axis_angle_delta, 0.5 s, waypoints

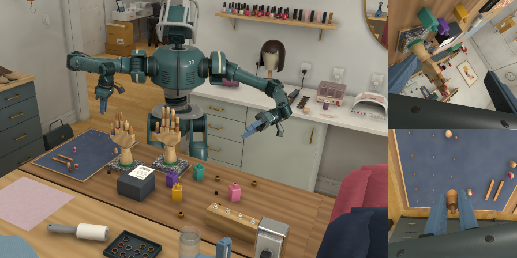R 369 -356 232, -3 -17 -99, 98 -18 0, 16. L 546 304 212, 37 -85 -38, 72 0 70, 100. Base. Camera 2016 -13 960, -89 5 -45, 4 100 3

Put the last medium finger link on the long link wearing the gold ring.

right position: 12.8 11.2 8.6; rotation: -0.01 0.00 -1.00 15.3; gripper: 0.0
left position: 0.0 0.0 0.0
base: 0.0 0.0 0.0
